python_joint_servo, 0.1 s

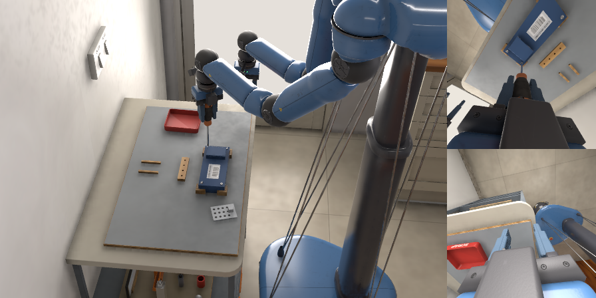R joints 46 -4 100 0 -96 49, 310 -453 101, 0 0 -100, -100 9 0, 50. L joints -48 33 66 0 -98 163, 447 -188 192, 0 0 -100, 91 42 0, 33. Torso joints 828. Base. Camera 376 1392 1468, 1 -74 -67, -100 -1 0
right.servo_j([0.803, -0.072, 1.749, 0.003, -1.679, 0.859])
right.gripper.move(0.050)
left.servo_j([-0.833, 0.567, 1.148, -0.002, -1.714, 2.837])
left.gripper.move(0.033)
torso.move(0.828)
base.move(0.000, 0.000, 0.000)

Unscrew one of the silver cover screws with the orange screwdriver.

right.servo_j([0.803, -0.073, 1.750, 0.003, -1.679, 0.858])
left.servo_j([-0.835, 0.565, 1.180, -0.002, -1.743, 2.812])
left.gripper.move(0.000)
